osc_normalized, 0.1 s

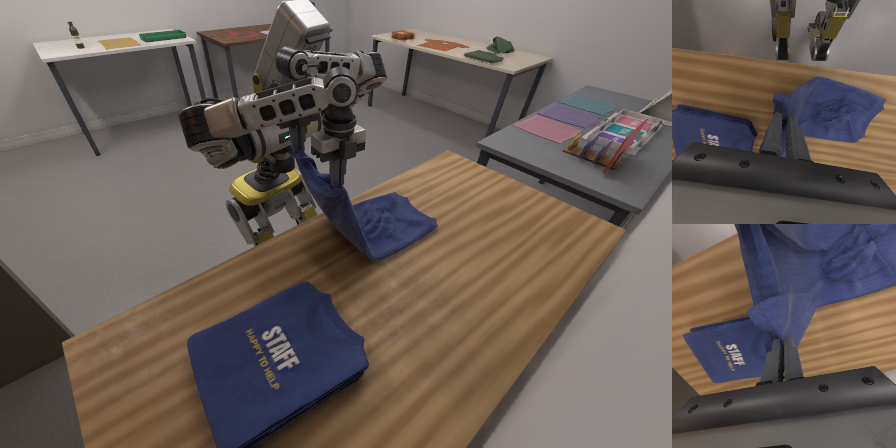R 455 -153 1132, 0 -1 -100, 22 98 -1, 4. L 270 -113 1132, 0 0 -100, 21 98 0, 8. Base. Camera 881 -612 1540, -51 55 -65, 72 69 2

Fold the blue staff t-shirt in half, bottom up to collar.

[0.012, 0.049, -0.025, 0.000, 0.000, 0.000, 0.96, 0.013, 0.052, -0.024, 0.000, 0.000, 0.000, 0.86, 0.000, 0.000, 0.000]
